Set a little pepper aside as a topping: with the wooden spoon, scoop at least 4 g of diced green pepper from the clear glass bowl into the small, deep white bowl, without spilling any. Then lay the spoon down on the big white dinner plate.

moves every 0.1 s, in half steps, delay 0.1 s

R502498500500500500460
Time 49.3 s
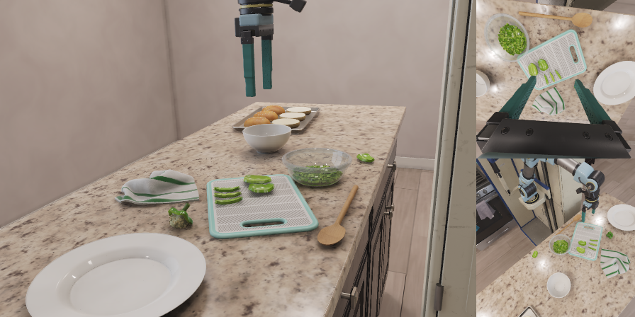C518 R509534465499600501458500409080e596453445

R512506499500490502460
R526520498501476504460
R541530499499462506461
R553540499498452509500
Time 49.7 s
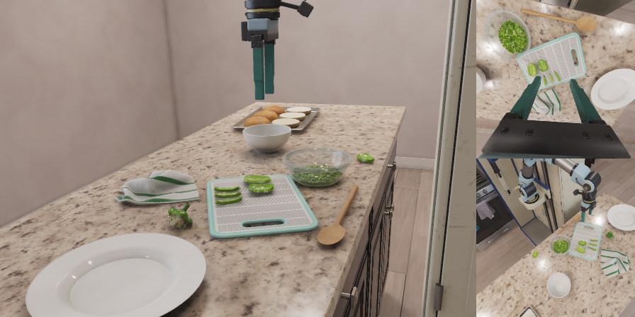C518 R513537465497600501469500405056e598451445

R559544499498446511500
R561546497498444511500
R561546497498444509500
R561544497498444509500
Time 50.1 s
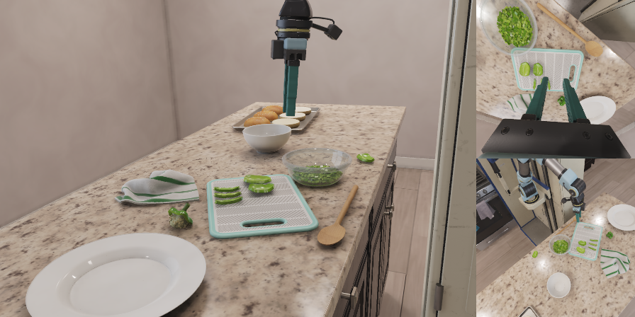C518 R525547464491600497509498400030e609447446

R561544497498444509500
R560544495496444509500
R560546495496444509500
R560546495496444509500
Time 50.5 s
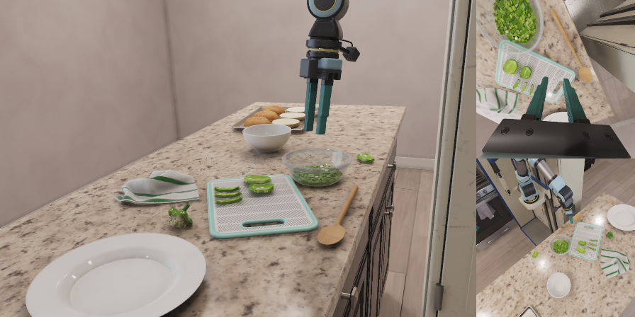C518 R538558464487599490549498413030e616444447

R562546495493444508500
R562546495493444508500
R556556496495448507500
R549570498495454505500
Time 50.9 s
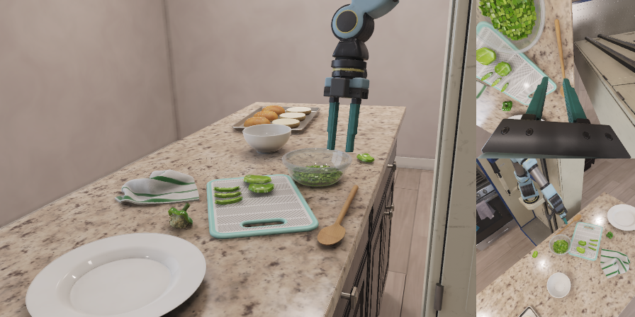C518 R551568463487597481580499440030e620444451

R534570499497468503500
R518556498498484502500
R508534498
R504514499
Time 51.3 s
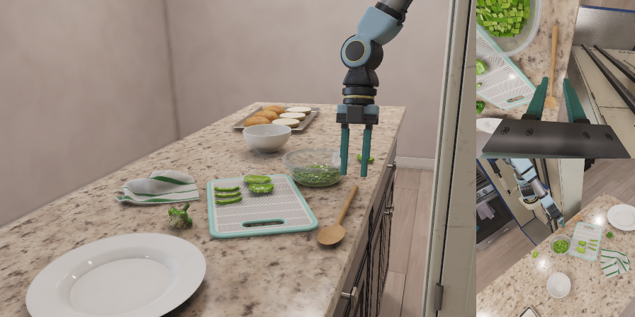C518 R557582462489597477590500457030e616448461

R500502500500500500500
hold
hold
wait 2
R502496500
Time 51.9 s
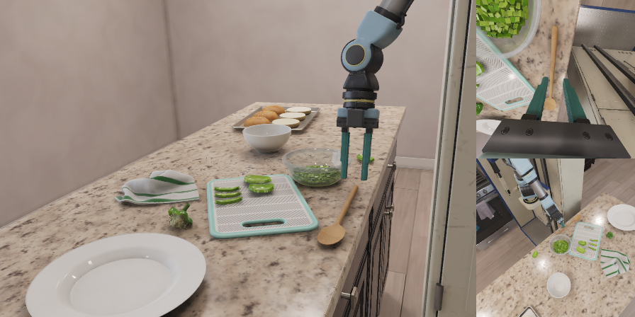C518 R557583462489597476591500457030e615449463

hold
hold
R500502500
R495512497
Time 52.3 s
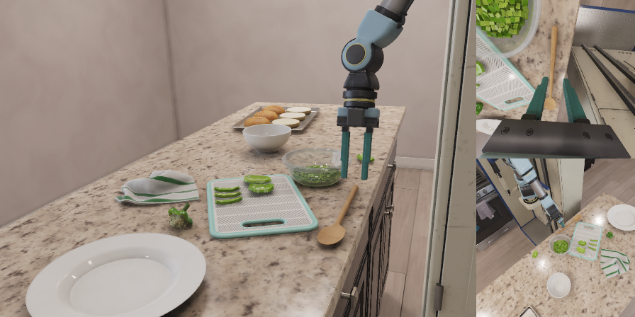C518 R557583462489597477591500457030e616449462

R489526494
R486538491500498500500
R485546489
R489542488
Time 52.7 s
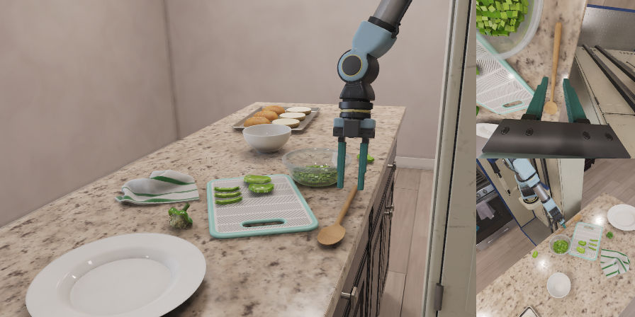C518 R555589461489597476591500458030e611452466

R496532491
R498522492
R499514496
R500506498
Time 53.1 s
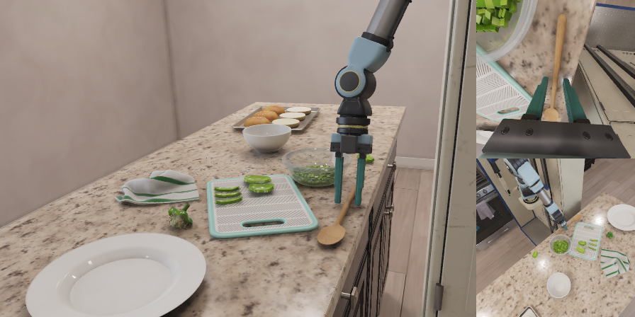C518 R553596459489597476591500458030e605456470

hold
hold
hold
R502502500500500500470
R502506500
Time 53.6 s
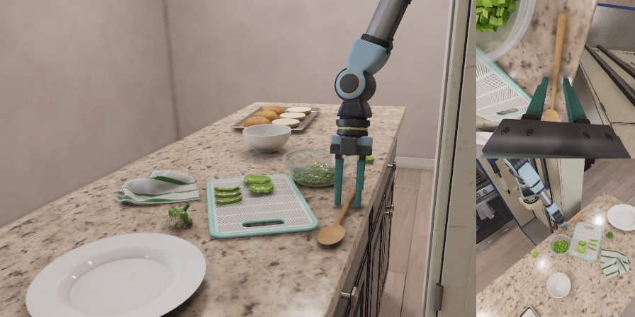C518 R553597459489597476591500458029e604457470

hold
hold
hold
R504500499
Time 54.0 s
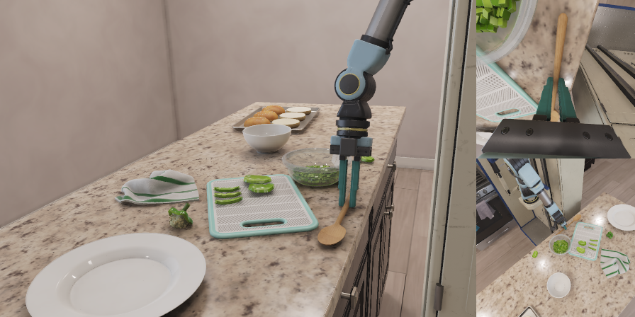C518 R553597459489597477591500458011e604457471

R504484499
R502462500
R501436504502502500500e537462455
R507420513503504497500e547456441
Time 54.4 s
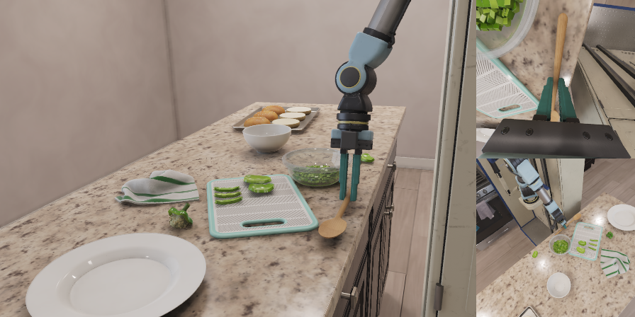C518 R553592459489597477591500458011e606455468

R517422533509510494500
R528434555514516489500
R536446570517520486500
R541456577521524483500
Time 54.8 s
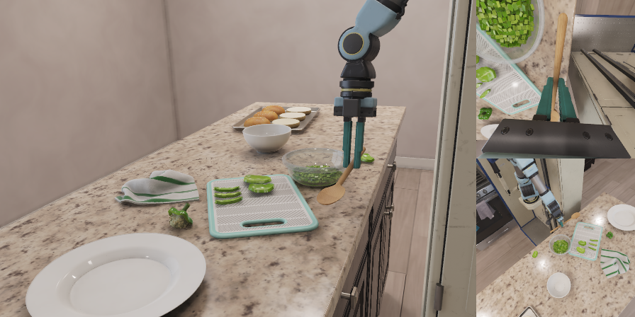C518 R558576468493599485586499450011e616446456

R542460581521524483500
R542460581521524483500
R544460580520524481500
R544460580520524481500
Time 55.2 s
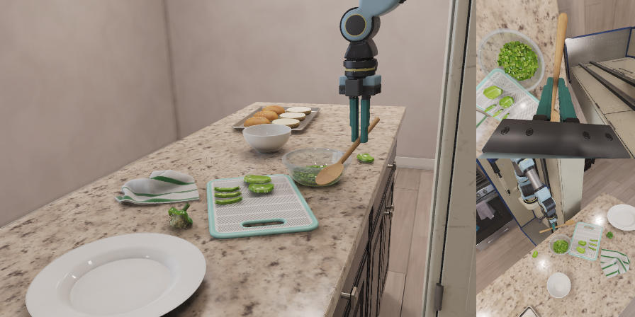C518 R567567485504600501576498435011e621444450

R544460580520524479500
R544460579518524480500
R544460579518524480500
R546460578518524480500
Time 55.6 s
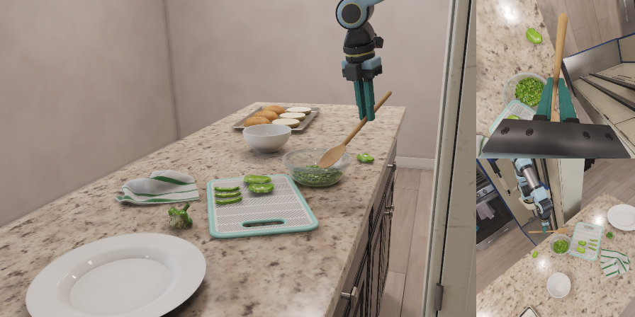C518 R576559503519597512562498422011e621444450

R543460577518524478500
R543460575516524478500
R535466560513520483500
R525476542510514488500
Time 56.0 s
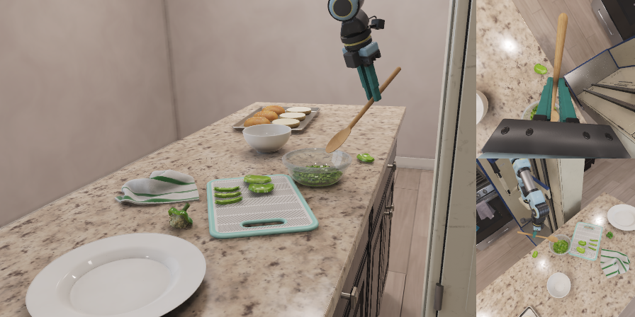C518 R585550519536591518547499412011e619445454

R513488522507506492500
hold
R502498500
hold
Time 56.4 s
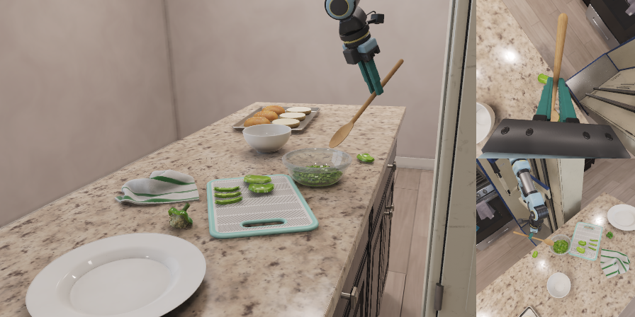C518 R588548523541589520543501410011e617446456

R500500498
R489508494503500493500
R477518489507500486500
R468526482508500482500
R467528481508500480500
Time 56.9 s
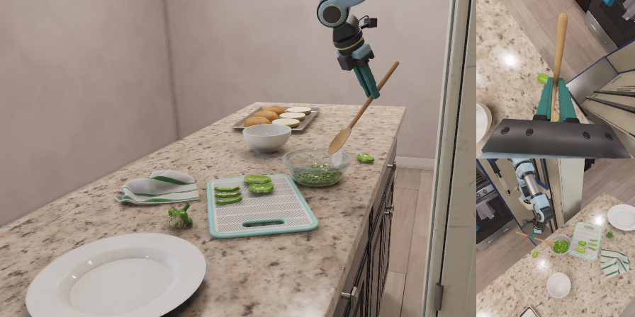C518 R584551521547585523543501410011e613448457

R470530484505500487500
R477530489
R486532493497500507500
R490536494493500516500
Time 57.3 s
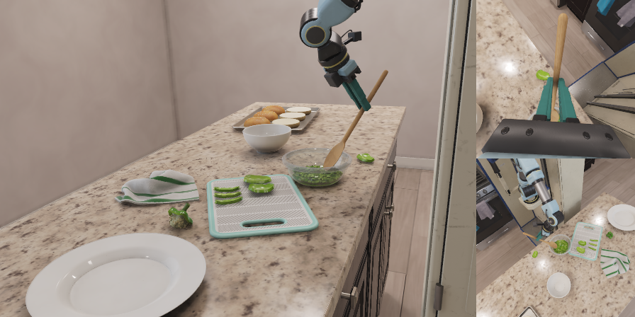C518 R578558518553581525543500410011e603453460

R495536497490500521500
R497534497491498523500
R495528497492500520500
R493524495492500518500
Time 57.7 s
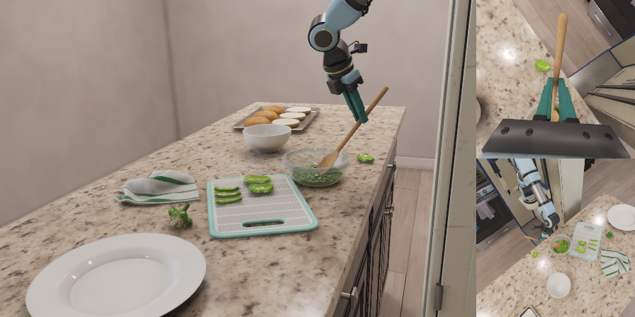C518 R577565517540589520543501410011e606452462

R491524496491500516500
R490522494491500516500
R490522494493500516500
R489520494494500518500
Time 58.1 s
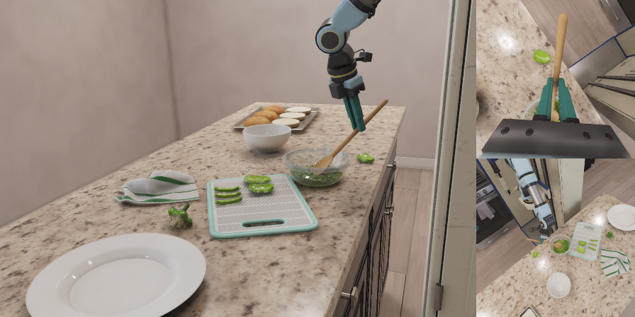C518 R575571516530594514543500410011e608452464

R489518494494500518500
R489516494491500516500
R490514494492500518500
R495510497492500520500
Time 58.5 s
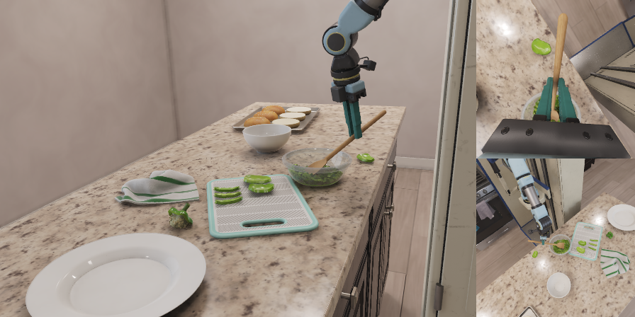C518 R572575515518598509543500410011e611452466

R500508498490500521500
R504506501490500521500
R509504504491500523500
R513504505491500523500
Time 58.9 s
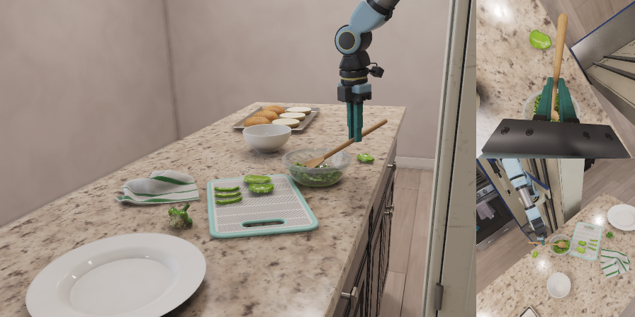C518 R572577515503600503543501410011e616451469

R515508505489500523500
R515506505487500525500
R516498507489500523500
R514486507492502520500
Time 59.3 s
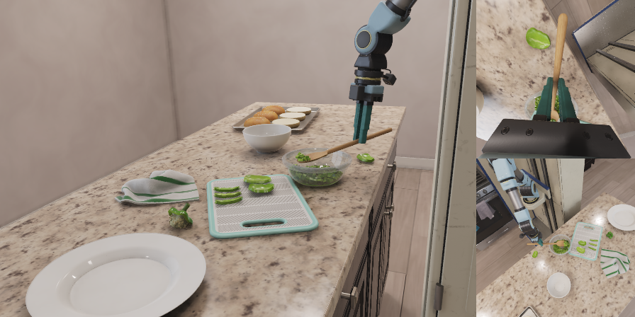C518 R576578517486599494543501410011e626451473

R511478504493500516500
R511474504495500513500
R509478504494500511500
R507482503494500511500
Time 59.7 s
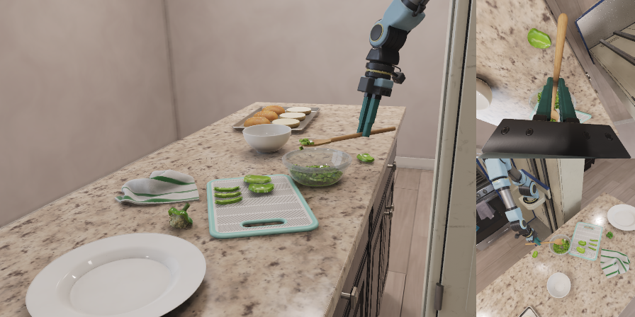C518 R578574518475596490542501409011e634450474

R502488502
hold
hold
hold
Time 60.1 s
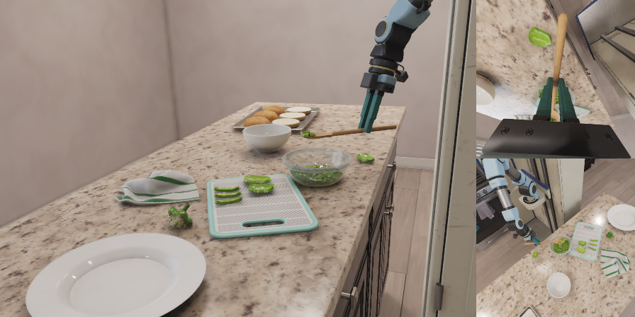C518 R579572518471595488542501409011e637450474

hold
R502500500
R502500498
R502500498
hold
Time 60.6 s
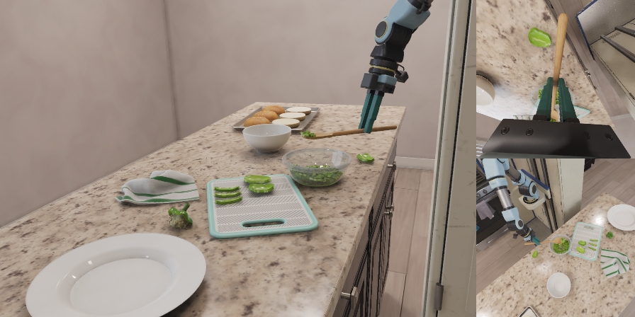C518 R579573518471595488542501409011e637450475

hold
R500504498499500506500
R498508498501502512500
R498510498501502516500
R495508497502502518500
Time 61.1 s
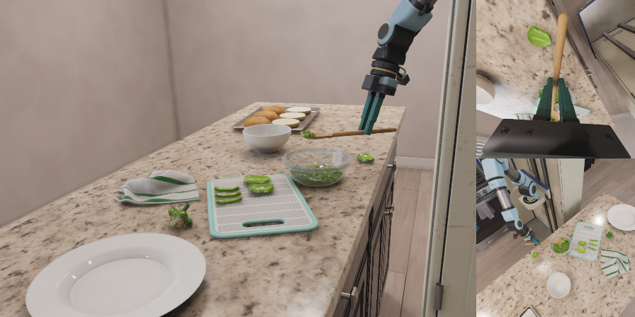C518 R579574518467594488542503409011e639451476

R493510497502502518500
R493510497503500516500
R495508497503500516500
R496506499503502514500
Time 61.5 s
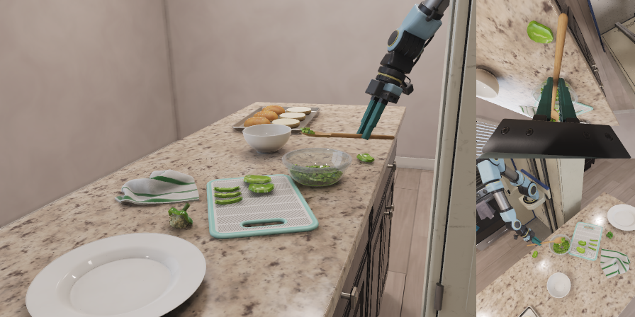C518 R577576518456589490540509409011e645452479

hold
hold
hold
hold
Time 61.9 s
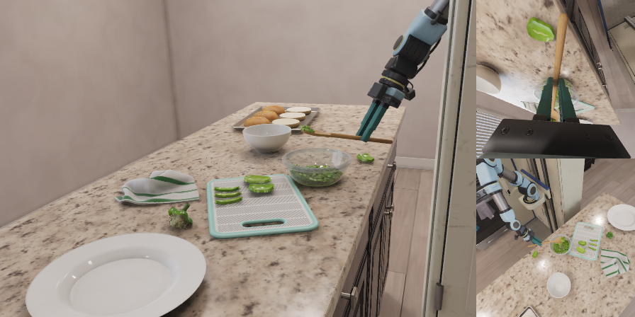C518 R576577518451587491539513409011e649454481

hold
R497500507500502500500
R496500517500504500500e491504506
R494500528498508500500e488506509
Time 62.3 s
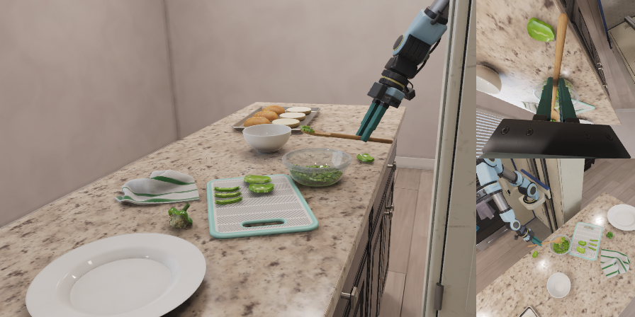C518 R576577518451587491539513409011e648454482

R492500537500512500500
R488502548500516500500
R485502552500516500500
R483500555502516500500
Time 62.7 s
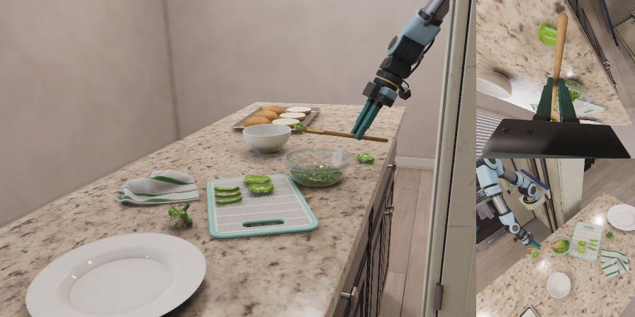C518 R574578526450587495531512406011e646456484

R481500555502518500500
R481502555500518500500
R481502555500518500500
R481500553502518500500
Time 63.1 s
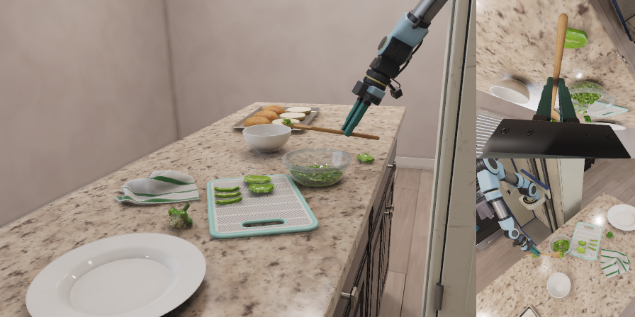C518 R570578538450587501519512403011e641459489

R479500554502518500500
R477500554500516500500
R477502554500516500500
R477500554502518500500
